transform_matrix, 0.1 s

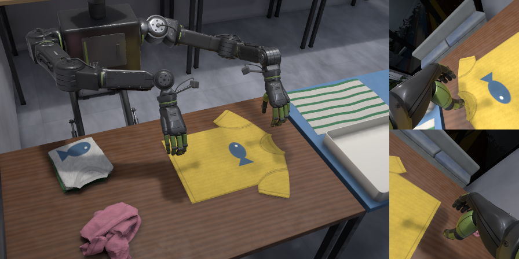R 548 144 186, -1 0 -100, 100 1 -1, 64, tips 15 7 125, 21 85 125, 4 85 125, -12 84 122, -28 85 110. L 515 519 180, -1 -1 -100, -100 -1 1, 61, tips 15 -8 125, 21 -83 125, 4 -85 125, -12 -84 122, -27 -85 109. Base. Camera 1447 -198 1138, -67 30 -68, 36 93 6
right matrix: -0.009 1.000 -0.014 0.548 1.000 0.009 0.000 0.144 0.000 -0.014 -1.000 0.186; gripper: 0.064; thumb: 0.015 0.007 0.125; index: 0.021 0.085 0.125; middle: 0.004 0.085 0.125; ring: -0.012 0.084 0.122; little: -0.028 0.085 0.110
left matrix: 0.008 -1.000 -0.010 0.515 -1.000 -0.008 -0.007 0.519 0.007 0.010 -1.000 0.180; gripper: 0.061; thumb: 0.015 -0.008 0.125; index: 0.021 -0.083 0.125; middle: 0.004 -0.085 0.125; ring: -0.012 -0.084 0.122; little: -0.027 -0.085 0.109
base: 0.000 0.000 0.000

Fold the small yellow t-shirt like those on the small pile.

right matrix: -0.009 1.000 -0.010 0.561 1.000 0.009 0.002 0.155 0.002 -0.010 -1.000 0.162; gripper: 0.055; thumb: 0.015 0.012 0.125; index: 0.021 0.080 0.125; middle: 0.004 0.080 0.125; ring: -0.012 0.079 0.122; little: -0.028 0.082 0.109
left matrix: 0.009 -1.000 -0.006 0.535 -1.000 -0.009 -0.002 0.534 0.002 0.006 -1.000 0.157; gripper: 0.053; thumb: 0.015 -0.012 0.125; index: 0.021 -0.078 0.125; middle: 0.004 -0.080 0.125; ring: -0.012 -0.079 0.122; little: -0.028 -0.082 0.109
